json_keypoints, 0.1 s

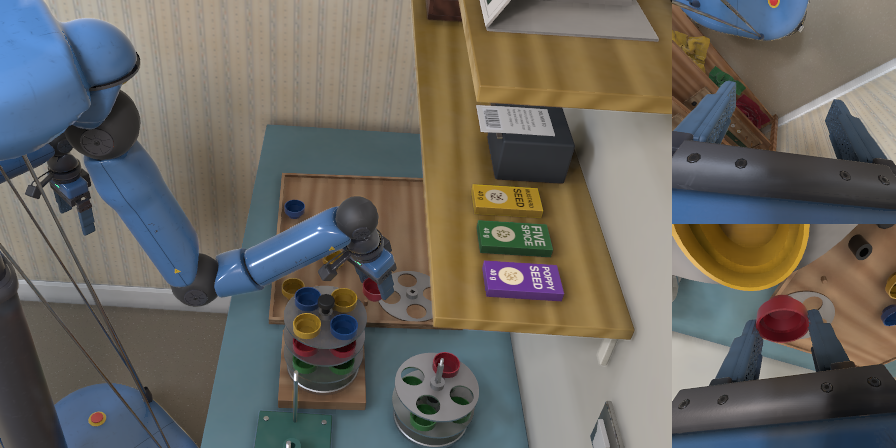R 468 -472 1007, 32 -1 -95, 3 100 0, 48. L 181 207 906, 1 0 -100, 0 100 0, 94. Base. Camera -373 -1149 2085, 55 52 -65, 71 -70 5
{"right": {"points": [429.1, -471.1, 1120.9, 467.1, -506.2, 1007.3, 469.0, -437.9, 1007.4]}, "left": {"points": [179.7, 207.2, 1026.3, 180.6, 264.0, 906.2, 180.5, 150.0, 906.4]}, "base": [0.0, 0.0, 0.000]}

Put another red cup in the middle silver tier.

{"right": {"points": [408.2, -519.8, 1130.0, 445.5, -551.3, 1016.0, 446.6, -489.3, 1016.2]}, "left": {"points": [179.8, 207.1, 1026.3, 180.7, 264.0, 906.2, 180.6, 150.0, 906.4]}}
